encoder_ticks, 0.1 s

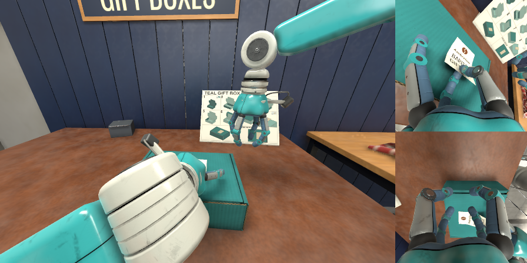R joints 93 39 -95 83 101 -70 -71, 510 -136 171, 1 1 -100, -66 76 0, 45, tips 0 -29 123, 29 0 123, 0 29 123, -29 0 123. L joints 22 7 -57 113 -29 -85 -123, 433 19 121, 85 -7 -51, 51 -4 86, 0, tips 0 4 123, 76 0 122, 0 -4 122, -75 0 122. Torso joints 499. Base. Head 0 22. Camera 169 0 331, 93 0 -37, 0 -100 0
3105,2496,967,2997,3195,1247,1238,45,0,-29,123,29,0,123,0,29,123,-29,0,123,2297,2129,1402,3333,1722,1077,643,0,0,4,123,76,0,122,0,-4,122,-75,0,122,499,0,0,2048,2049,2298

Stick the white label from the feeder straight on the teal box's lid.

3105,2496,967,2998,3195,1247,1238,45,0,-29,123,29,0,123,0,30,123,-29,0,123,2300,2122,1414,3334,1749,1059,628,0,0,-11,113,76,0,121,0,9,113,-75,0,121,499,0,0,2048,2049,2298
